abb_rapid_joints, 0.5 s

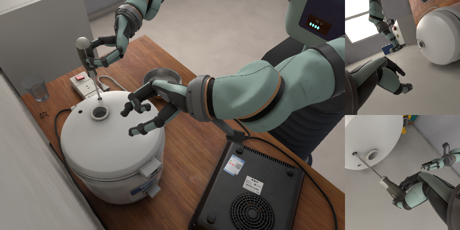R joints 57 66 -35 97 49 -28 -45, 683 -272 390, 97 -24 -8, 24 97 -5, 23, tips 13 20 104, 20 57 105, 5 56 105. L joints 127 23 -138 47 37 37 18, 723 -47 427, 85 -25 -47, 28 96 0, 15, tips 13 -20 104, 13 -59 105, 5 -37 62. Torso joints 242. Camera 834 185 778, -39 -45 -80, -76 65 1
T_ROB_R: MoveAbsJ [56.8,65.7,-34.8,97.5,48.7,-28.3,-44.5], vmax, fine, tool0;
T_ROB_R: g_MoveTo 23.4;
T_ROB_R: Set_thumb [12.6,20.4,104.1];
T_ROB_R: Set_index [19.8,56.7,105.4];
T_ROB_R: Set_middle [5.1,56.1,104.9];
T_ROB_L: MoveAbsJ [127.0,23.5,-137.9,47.1,37.4,37.4,17.8], vmax, fine, tool0;
T_ROB_L: g_MoveTo 15.4;
T_ROB_L: Set_thumb [12.8,-19.9,104.4];
T_ROB_L: Set_index [12.6,-59.0,105.0];
T_ROB_L: Set_middle [5.0,-36.8,62.5];
Set_torso [242.3];

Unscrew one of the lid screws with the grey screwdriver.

T_ROB_R: MoveAbsJ [55.7,56.2,-26.8,99.4,39.6,-48.2,-34.2], vmax, fine, tool0;
T_ROB_R: g_MoveTo 8.5;
T_ROB_R: Set_thumb [16.7,36.3,100.1];
T_ROB_R: Set_index [19.1,48.7,103.3];
T_ROB_R: Set_middle [5.2,48.5,102.6];
T_ROB_L: MoveAbsJ [127.4,23.8,-137.8,47.5,37.4,37.3,17.7], vmax, fine, tool0;
T_ROB_L: g_MoveTo 15.1;
T_ROB_L: Set_thumb [13.0,-19.9,104.4];
T_ROB_L: Set_index [12.4,-59.2,105.0];
T_ROB_L: Set_middle [5.0,-36.7,62.8];
Set_torso [241.0];
